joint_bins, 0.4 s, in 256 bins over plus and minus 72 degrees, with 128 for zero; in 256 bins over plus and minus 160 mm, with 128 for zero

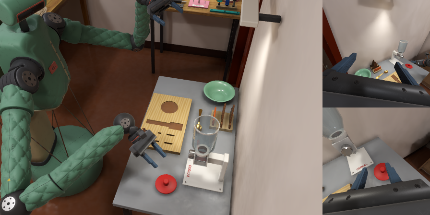R joints 31 70 -24 126 -153 88 69, 726 -535 935, 70 -44 -56, -53 -85 0, 52. L joints 60 23 -20 121 -126 76 4, 761 73 1247, 71 -68 -17, -71 -68 -20, 110. Torso joints 524. Base. Camera 759 -1217 1958, -3 69 -72, 100 4 0

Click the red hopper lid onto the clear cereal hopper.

120 127 125 124 119 123 135 120 128 128 128 128 128 128 128 255 128 128 128 128
